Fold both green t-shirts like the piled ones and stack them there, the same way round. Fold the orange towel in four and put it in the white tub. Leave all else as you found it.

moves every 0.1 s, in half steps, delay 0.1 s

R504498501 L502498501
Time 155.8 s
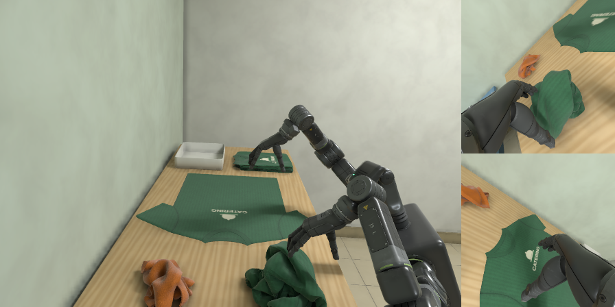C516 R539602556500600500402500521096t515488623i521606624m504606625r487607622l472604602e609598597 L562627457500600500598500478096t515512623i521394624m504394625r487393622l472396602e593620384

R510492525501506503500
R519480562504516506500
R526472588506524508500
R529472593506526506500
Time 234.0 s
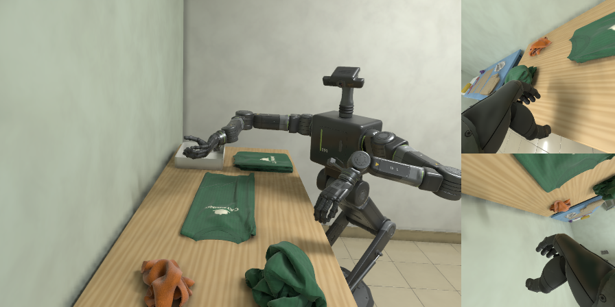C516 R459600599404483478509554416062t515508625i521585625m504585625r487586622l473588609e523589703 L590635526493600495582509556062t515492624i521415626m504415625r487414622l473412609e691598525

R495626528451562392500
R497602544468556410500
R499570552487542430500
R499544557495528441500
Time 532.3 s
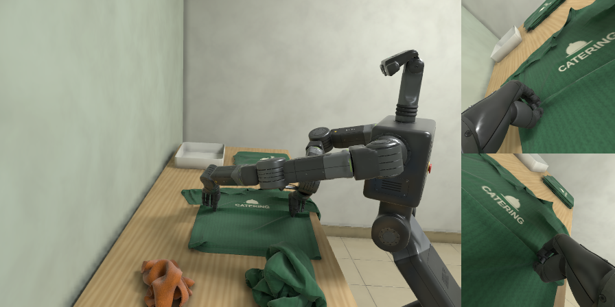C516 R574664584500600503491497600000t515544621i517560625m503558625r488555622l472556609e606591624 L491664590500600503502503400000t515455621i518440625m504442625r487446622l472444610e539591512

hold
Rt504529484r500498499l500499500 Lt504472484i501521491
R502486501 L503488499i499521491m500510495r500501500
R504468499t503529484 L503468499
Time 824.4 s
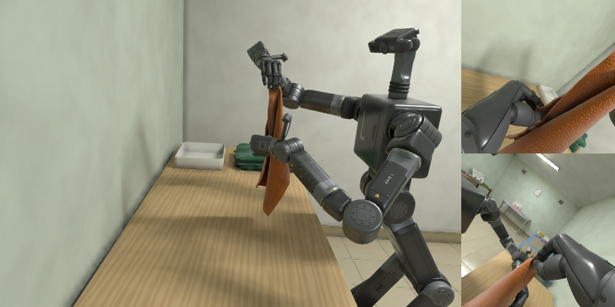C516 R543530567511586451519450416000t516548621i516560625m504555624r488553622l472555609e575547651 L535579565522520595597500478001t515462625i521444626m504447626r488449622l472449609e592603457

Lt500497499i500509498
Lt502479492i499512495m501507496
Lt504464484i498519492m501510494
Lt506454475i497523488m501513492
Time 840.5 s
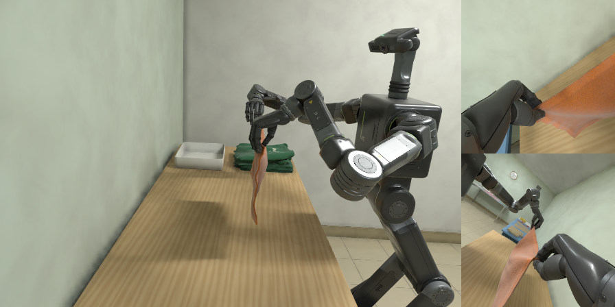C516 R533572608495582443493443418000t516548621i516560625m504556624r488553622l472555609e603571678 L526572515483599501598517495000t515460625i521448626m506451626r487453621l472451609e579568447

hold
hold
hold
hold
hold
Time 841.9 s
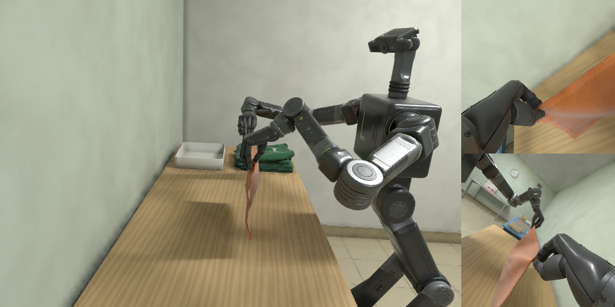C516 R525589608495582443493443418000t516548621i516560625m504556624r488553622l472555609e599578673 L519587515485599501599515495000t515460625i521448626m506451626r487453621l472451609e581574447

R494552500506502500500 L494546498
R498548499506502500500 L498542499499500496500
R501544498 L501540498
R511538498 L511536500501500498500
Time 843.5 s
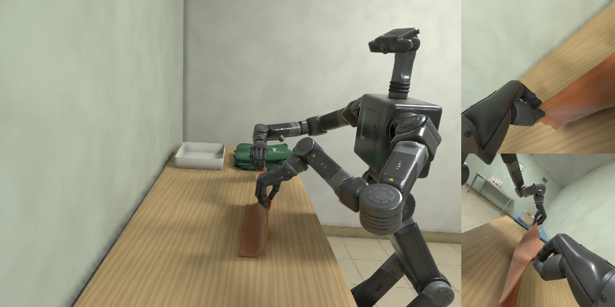C516 R542622608495585447493447416000t516548621i516560625m504556624r488553622l472555609e615586678 L535618514491600500599509495000t515460625i521448626m506451626r487453621l472451609e595586440

R539532497 L539534497
R539534497503498499500 L539534499499500497500
R539534499 L537534496
R537534498503500499500 L537536496501500498500
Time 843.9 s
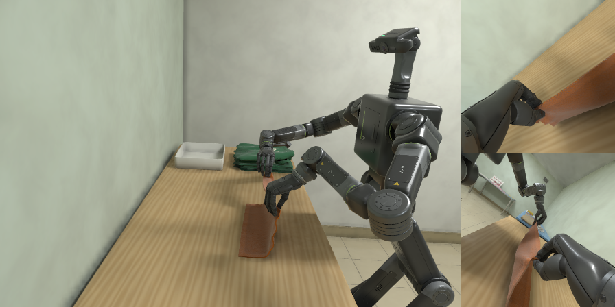C516 R550629608495585448493448415000t516548621i516560625m504556624r488553622l472555609e621587680 L543626514492600500600508495000t515460625i521448626m506451626r487453621l472451609e599589438

R537534498 L537536496501500498500
R537534496502500501500e522496510 L539536499
R537534496502500501500 L537534498501500498500
R537534498 L537534498
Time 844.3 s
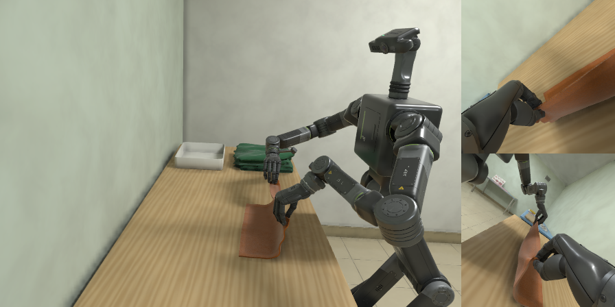C516 R557637607496586449493449414000t516548621i516560625m504556624r488553622l472555609e626588682 L551633513493600500600507495000t515460625i521448626m506451626r487453621l472451609e605591436

R535534497503500499500 L533534497499500497500
R515532499 L515532499499500496500e506504500
R492528499 L492528499499500496500
R475522500 L472522501499500496500
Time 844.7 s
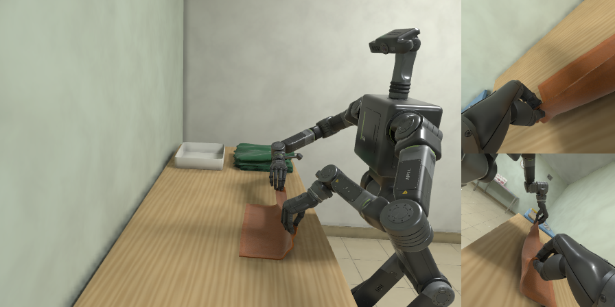C516 R564644607496587450492450414000t516548621i516560625m504556624r488553622l472555609e629588682 L558641513495600500600505495000t515460625i521448626m506451626r487453621l472451609e608593435

R468516501 L466518501499500496500
R468512501 L461514501
R468512501 L463514502501500498500
R468512501 L466514501501500496500
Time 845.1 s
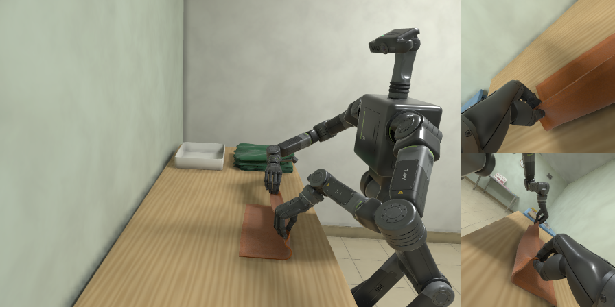C516 R558648607496587450492450414000t516548621i516560625m504556624r488553622l472555609e625593679 L551645513498600500600502495000t515460625i521448626m506451626r487453621l472451609e606595438

R468512501 L466514501499500496500
R472512501502500501500 L466516501499500496500
R475516500504500501500 L470518500
R477516500504500501500 L473518499499500496500
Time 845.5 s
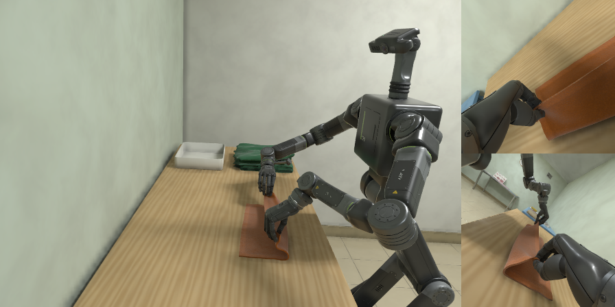C516 R551651608496587450492450414000t516548621i516560625m504556624r488553622l472555609e620596675 L544649514501600500600499495000t515460625i521448626m506451626r487453621l472451609e602596440

R477516500 L475518500499500496500
R477516500504500499500 L472518501499500496500
R479514499 L474518502
R487508500 L483510500501500498500e489498507
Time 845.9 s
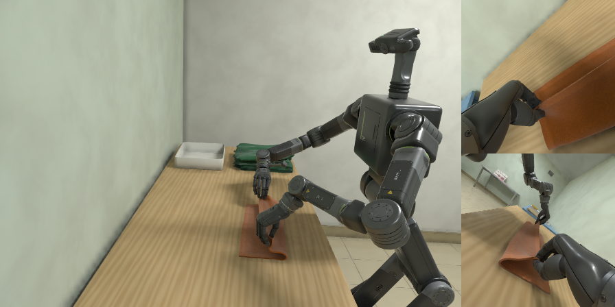C516 R546655608496588452493452412000t516548621i516560625m504556624r488553622l472555609e615599671 L538653514505600499600495495000t515460625i521448626m506451626r487453621l472451609e600597443

hold
hold
hold
hold
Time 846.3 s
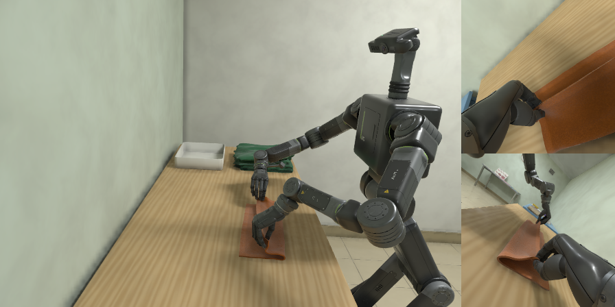C516 R544656608496588453493453412000t516548621i516560625m504556624r488553622l472555609e614599670 L536655514506600500600494495000t515460625i521448626m506451626r487453621l472451609e598597444

hold
R489504500500502500500e489498496 L485506499501502498500
R477508500500504500500 L470512500499506496500
R470510500500506500500 L461514501498508493500
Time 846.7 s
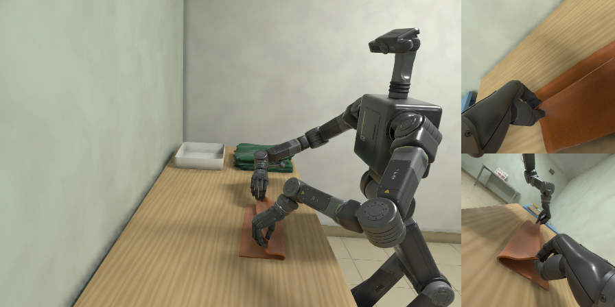C516 R543657608496588453492453412000t516548621i516560625m504556624r488553622l472555609e613599670 L535655514506600500600494494000t515460625i521448626m506451626r487453621l472451609e598597445

R470510500 L463514502500506494500
R477508500502504501500 L472512501500504494500
R485506501 L481510500499502496500
R491506501 L487510502499500496500
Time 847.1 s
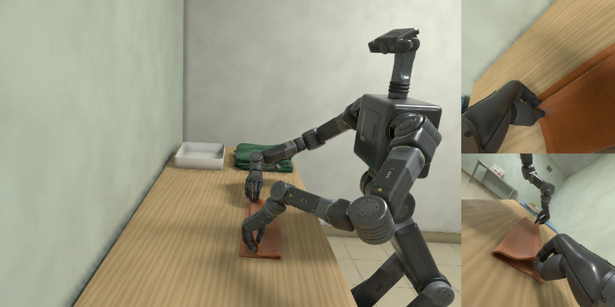C516 R538659608495588453490453412000t516548621i516560625m504556624r488553622l472555609e609601666 L528658514510599499599490490000t515460625i521448626m506451626r487453621l472451609e593597449

R492506499 L487510500499500496500
R490506499 L485510499499500496500
R489504500 L485508499
R496502501500500500500 L492504499501500498500
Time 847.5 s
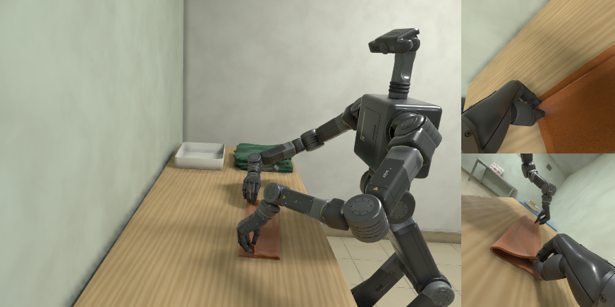C516 R535661608494588454489453412000t516548621i516560625m504556624r488553622l472555609e607601664 L524661514515599498598485490000t515460625i521448626m506451626r487453621l472451609e591598451

hold
R503498499 L502498501500500500500
hold
hold
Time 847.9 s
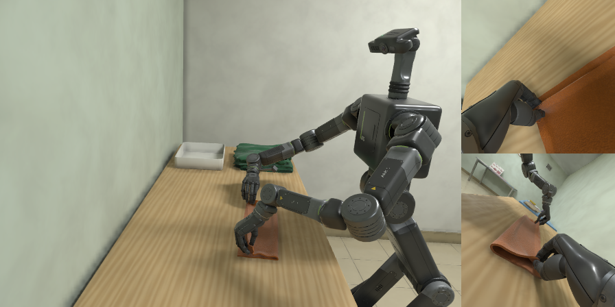C516 R534661608494588454489453412000t516548621i516560625m504556624r488553622l472555609e606602663 L523662514515599499598484490000t515460625i521448626m506451626r487453621l472451609e590598452

R502498501
R501498503t503520489i503481493m500494497r500501500l500501500 L500498500t504466482i498521490m499511494r500499500l500499500
Rt500505498i504489497m500498499r500503500l500504500 L498498499t501485493i499506497m499500497r500493501l500494500
R501496503t499489503i504497500m500503501r500506500l500506500 L498498499t500496499i500502499m498498499r500494500
R501496503t498485504i503501500m500505501r500507500l500506500 L498498499t499505499i500492500m497492499r500489500l500490500
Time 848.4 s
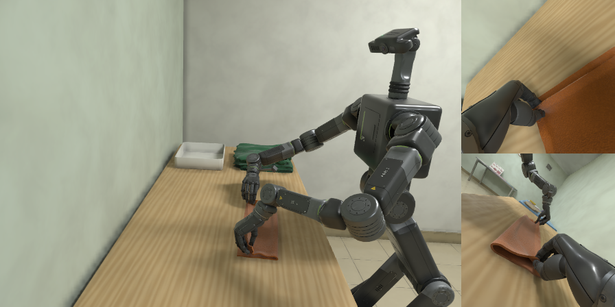C516 R534661609494588454489453412000t517548621i518560625m504555624r488554622l472556609e606602663 L523662515515599498598484490000t516460625i521447626m507450626r487452621l472450609e590598453

Rt496485503i502499499r500504500 L498498499t499502500i499499499m498496500r500497500l500496500
R501498503t498487502i501504500m500505501r500505500l500505500 L498498499t500508500i499494498m499491500r500493500l501494500
Rt499496500i500502500m500502500r500502500l500503500 L498496499t500503500i500499499m500497500r500498500l500497500
R503498503t500497500i500505500m500504500r500504500l500505500 L498496499t500507500i500493500m500493500r500492500l500493500
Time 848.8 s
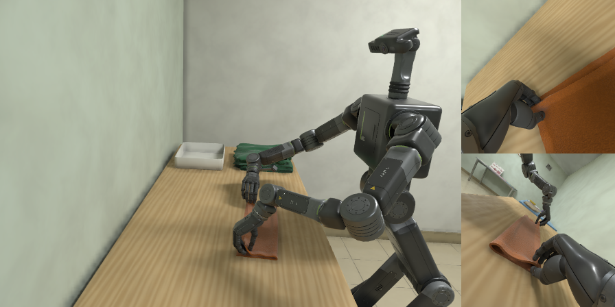C516 R534661609494588454489453412013t515532625i521560625m504561625r488561622l472562609e606601663 L522662515516599498598484490005t515463624i521443625m504443625r487444622l472442609e590598453

R503496503t501500500i500502500m500502500r500502500l500502500 L498496499t500502500i500498500m500498500r500497500l500496500
R502494511t500498500i500504500m500504500r500504500l500504500 L497486497499500502500t500507500i500493500m500493500r500492500l500492500
R503490520502500501500t500498500 L497472497501500504500t500502500i500498500m500498500r500498500l500497500
R503488527503500499500t500497500i500503500m500503500r500503500l500503500 L495466496501500504500t500507500i500493500m500493500r500493500l500493500
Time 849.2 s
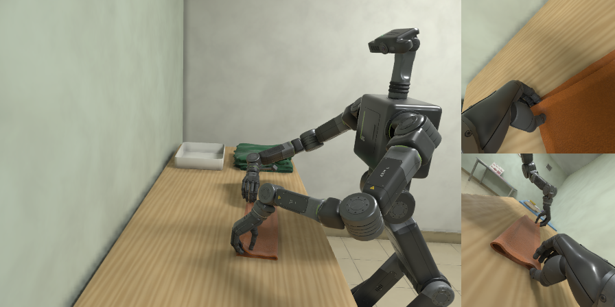C516 R534661611494588454489453412019t515529625i521564625m504564625r488564622l472566610e606601664 L521661515515599498598485490016t515469624i521438625m504438625r487437621l472436609e589598453

R503486527503500499500 L495466496501500504500t500502500i500498500m500498500r500498500l500498500
R502488526504500499500t500497500i500503500m500502500r500502500l500503500 L497466497501500504500t500507500i500494500m500494500r500494500l500494500
R503484522m500502500r500502500 L498464495501500504500t500502500i500498500m500498500r500498500l500498500e498482489
R505468517509500499500t500496500i500504500m500504500r500504500l500504500 L500454487502500507500t500505500i500495500m500495500r500495500l500495500e501476479
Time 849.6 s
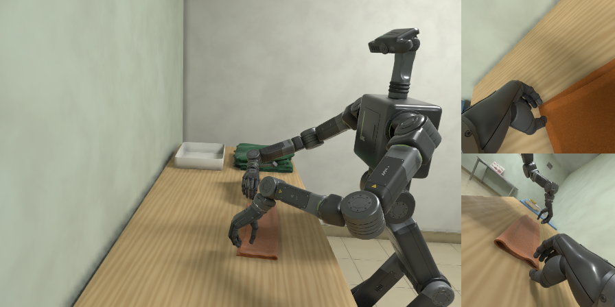C516 R534659616495589455489455411025t515527625i521567625m504567625r488567622l472569609e607599666 L520655514512599499599488490026t515473624i521433625m504433625r487432621l472430610e589596451

R506452508515500499500t500498500i500502500m500502500r500502500l500502500 L504444478501500509500t500502500i500498500m500498500r500498500l500498500
R508444503518500498500t500495500i500505500m500505500r500505500l500505500e506456536 L507438473501500509500t500504500i500497500m500497500r500497500l500496500
R510442501518500498500t500498500i500502500m500502500r500502500l500502500 L507436473501500509500i500498500r500498500
R508442503518500498500t500494500i500506500m500506500r500506500l500506500 L507436473501500509500t500503500i500497500m500497500r500497500l500497500
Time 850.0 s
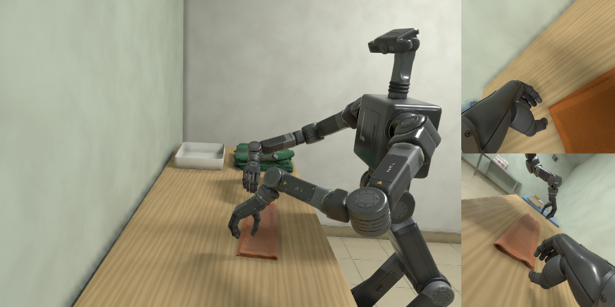C516 R535651619496593464489464407032t515523625i521571625m504570625r488571622l472573610e609593672 L520643510506600499599494490035t515478624i521428625m504428625r487428622l472426610e591590446

R506446502515500499500i500504500 L507440475501500509500i500498500r500498500
R504464501509500499500 L503462484500500506500
L502486494
hold
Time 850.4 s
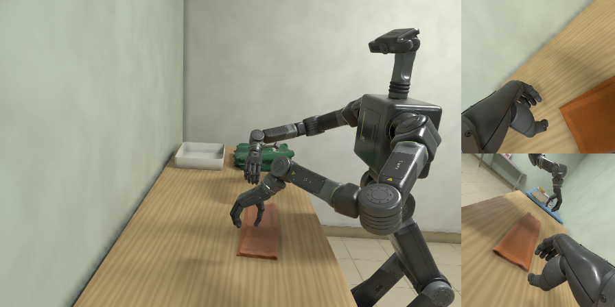C516 R536641620496596474488473404042t515518625i521576625m504576625r488576622l472578610e610586676 L520632506500600500599500490040t514480624i521426625m504426625r487425622l472423610e594586440

hold
R503500456504500499500t501498500i500502500m500502500r500502500l500502500 L517482493499500502500
R503502414511500500500 L532464488501500504500
R501502394513498500500t500496500i500504500m500504500r500504500l500504500 L539456484502498505500
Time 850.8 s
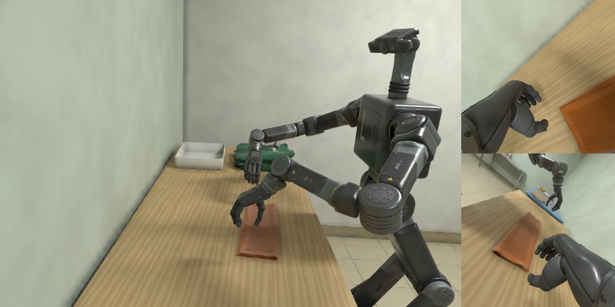C516 R536641618497597475488475404044t515517625i521577625m504577625r488577622l472579610e609586676 L521631505500600500599500490040t514481624i521426625m504425625r487425622l472423610e594585439

R500502396513500500500t500498500i500502500m500502500r500502500l500502500e456504468 L539458484501498504500
R500504396511500500500t500496500i500504500m500504500r500504500l500504500e453502464 L537458485501498504500
R500502398511500500500t500498500i500502500m500502500r500502500l501501500 L536458487
R500504396511500500500t500495500i500504500m500504500r500504500l501504500 L536458487501500503500
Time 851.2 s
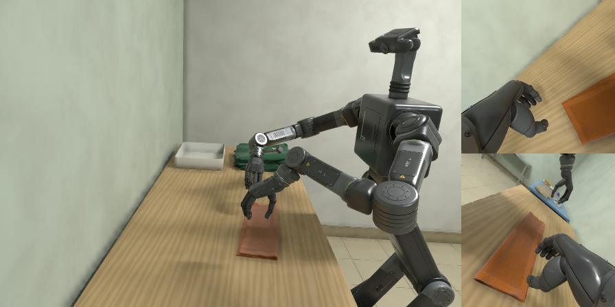C516 R536642598498599483488483402050t515514625i521580625m504580625r488580622l472582610e600587669 L528623503496600500599504491040t514481624i521426625m504425625r487425622l472423610e600581434

R501504401511500500500r500503500 L536456487501500504500
R503516414509500499500 L536460489500498506500
R502526433506500500500 L533464490500496506500
R503534444506500500500 L530466493500496506500
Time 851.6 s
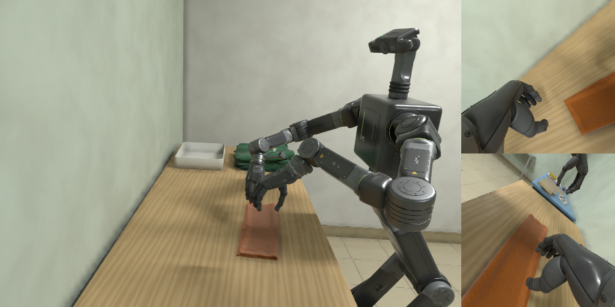C516 R536645575499600492488492401059t515510625i521584625m504584625r487584622l473587610e590590658 L536614499492600501599508492040t514481624i521426625m504425625r487425622l472423610e605576429

R503536444e474512453 L530466493500498506500
R502536441504500499500e475512451 L530466493501498504500
R501534448504500499500 L528470493501498504500
R502530465504500501500 L518480496
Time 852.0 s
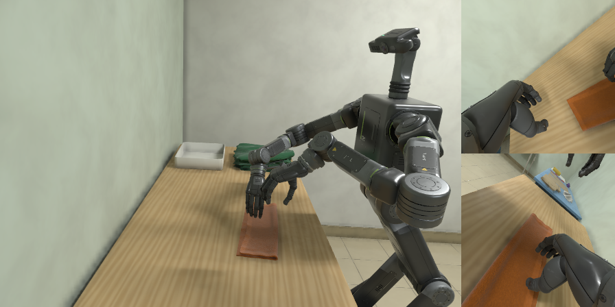C516 R536651565500600495488495401059t515509625i521584625m504584625r487585622l473587610e585593648 L541608498488599501599512494040t514481624i521426625m504425625r487425622l472423610e609572426

R500526487 L509490499499498502500
R501526498
R502526501 L501498504500500500500
R503526499
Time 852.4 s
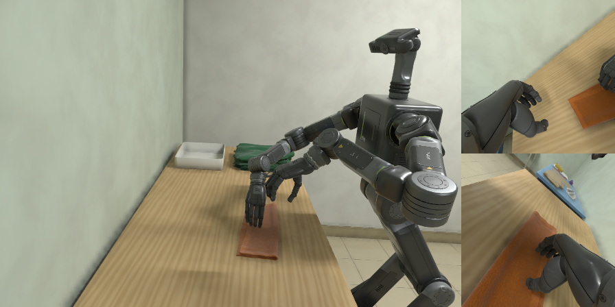C516 R535659558500600498488498401059t515509625i521584625m504584625r487585622l473587610e583596643 L544605496486599501599514495040t514481624i521426625m504425625r487425622l472423610e610571425

R503524499
R503514499
hold
R503506503
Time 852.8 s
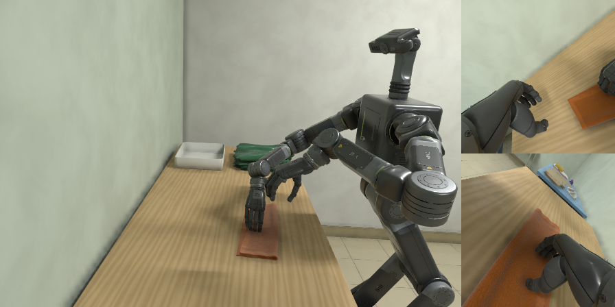C516 R535663558499600498488498401060t515508624i521583625m504583625r487585622l473587610e584598641 L544605497486599501599514495040t514481624i521426625m504425625r487425622l472423610e610571425

Rt500502500i499502500m500501500
Rm501502500
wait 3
Ri500501500 L499498504
Rt500502500
hold
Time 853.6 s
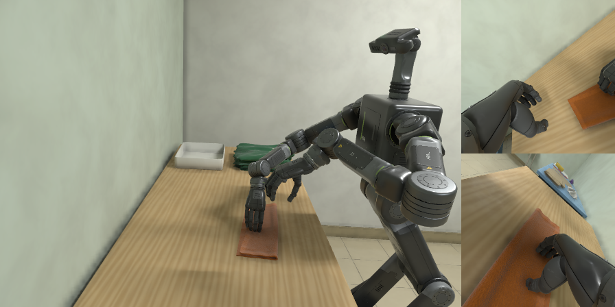C516 R535663558499600498488498401060t515509624i521584625m504584625r488585622l473587610e584598641 L544605497486599501599514495040t514481624i521426625m504425625r487425622l472423610e610571425

Rm500501501
hold
Rt500504500i500498500m500498500r500498500l500499500
Rt500509500i500496500r500494500l500494500
Rt501516499i500492500m500496499
Rt501521497i500490499m500495499l500495499
Rt502521497i500489499m500493500r500496500l500497499
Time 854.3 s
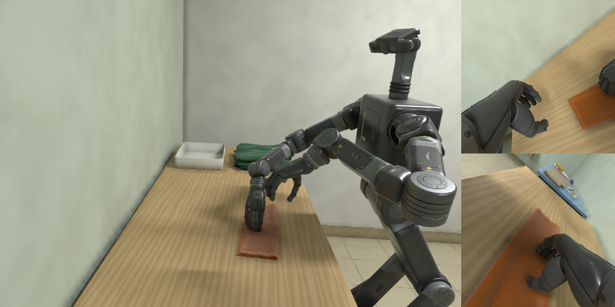C516 R535663558499600498488498401050t515516624i521580625m504581625r488580622l473581610e584598641 L544605497486599501599514495040t514481624i521426625m504425625r487425622l472423610e610571425

Rt501513498i500491499m500494500r500494500l500495500
Rt500504500m500495500r500493500l500493500
Rt500498501i500496500m500496500r500493500l500493500
Rt500497501r500495500l500495500
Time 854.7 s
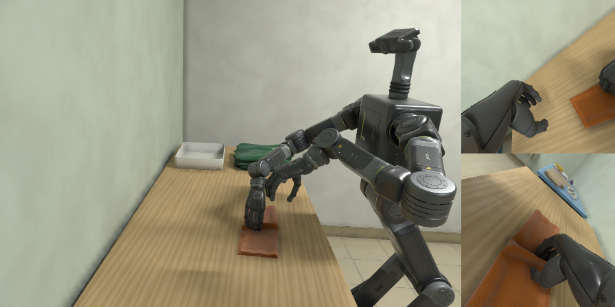C516 R535663557499600497488497401027t516531622i521572625m504574624r488573622l473575609e584598641 L544605497486599501599514495040t514481624i521426625m504425625r487425622l472423610e610571425

Rt499494502i500500501m500500501r500499500l500499500
Rt499490502i500504501m500503501r500504500l500505500
Rt499487502i500506501m500505501r500507500l500508500
Rt499487501i500506500r500507500
Rt500488501i500506500m500504501
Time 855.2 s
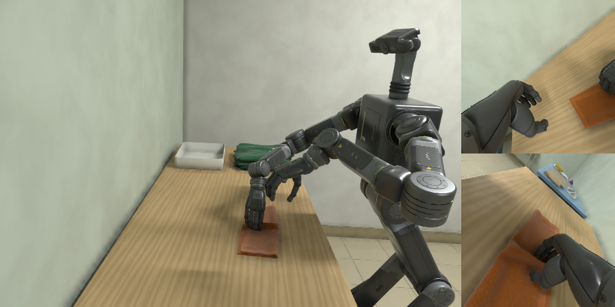C516 R535663557499600497488497401033t515525623i521573625m504574625r488574622l473576609e584598641 L544605497486599501599514495040t514481624i521426625m504425625r487425622l472423610e610571425

Rt500489501
Rt500491501i501504500
Rt500497500i500499500m500499500r500498500l500498500
Rt501506500i500498500r500494500l500494500
